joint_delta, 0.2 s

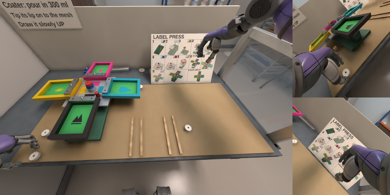R joints 142 59 -109 86 93 -55 14, 618 -304 229, 0 0 -100, 97 25 0, 39, tips 15 20 124, 24 73 125, 6 74 125, -10 40 66. L joints 108 127 -106 128 98 -32 -29, 266 430 60, 0 0 -100, -95 31 0, 42, tips 15 -18 124, 24 -76 126, 6 -76 125, -10 -40 66. Torso joints 388. Base. Head -3 50. Camera 177 -3 464, 65 -3 -76, -4 -100 0

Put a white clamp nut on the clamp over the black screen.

R500499500500500500500501t500499500i500500500m500500500r500500500 L496484481489488517505501t500500500i500500500m500500500r500500500
